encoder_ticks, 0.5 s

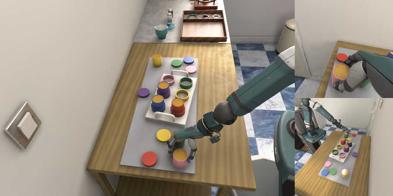R joints -30 10 127 -2 44, 500 289 59, 4 50 -87, 100 -7 0, 49, tips 15 14 124, 21 78 125, 4 78 125. Torso joints 489. Base. Camera 400 683 806, 32 -62 -72, -92 -37 -10
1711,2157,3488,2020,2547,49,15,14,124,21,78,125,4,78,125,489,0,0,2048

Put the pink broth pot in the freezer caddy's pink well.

1724,2086,3448,2131,2546,34,16,29,122,21,68,124,5,72,124,489,0,0,2048
